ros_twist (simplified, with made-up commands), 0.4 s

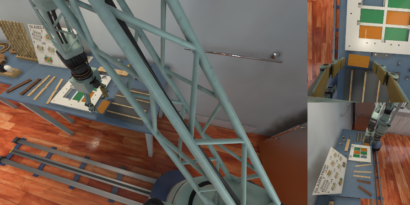R 414 670 917, 0 0 -100, 100 -7 0, 114. Base. Camera 49 227 1581, 55 13 -82, 24 -97 0

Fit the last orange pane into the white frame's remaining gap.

twist: {linear: {x: -0.001, y: 0.002, z: -0.062}, angular: {x: 0.00, y: 0.00, z: 0.00}}
gripper: {position: 0.114}
cmd_vel: {linear: {x: 0.000, y: 0.000}, angular: {z: 0.000}}
